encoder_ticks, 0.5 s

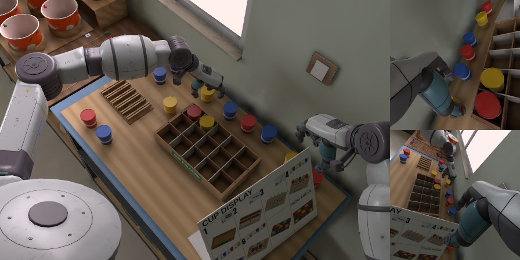R joints 140 73 -78 105 112 -79 -14, 654 -359 389, 0 0 -100, 64 77 0, 48, tips 22 11 153, 22 104 155, 8 55 93. L joints 127 33 -97 79 102 -49 -22, 892 51 118, 7 4 -100, -46 89 0, 48, tips 21 -11 153, 21 -105 155, 9 -54 92. Torso joints 333. Camera 112 -285 1169, 49 24 -84, 48 -88 2
3644,2882,1161,3241,3322,1144,1889,48,22,11,153,22,104,155,8,55,93,3489,2427,946,2951,3208,1490,1796,48,21,-11,153,21,-105,155,9,-54,92,333

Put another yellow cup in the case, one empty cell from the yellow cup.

3644,2882,1161,3242,3323,1143,1890,48,22,11,153,22,105,155,8,55,92,3439,2369,1006,2753,3310,1412,1629,48,21,-11,153,22,-105,155,9,-54,92,333
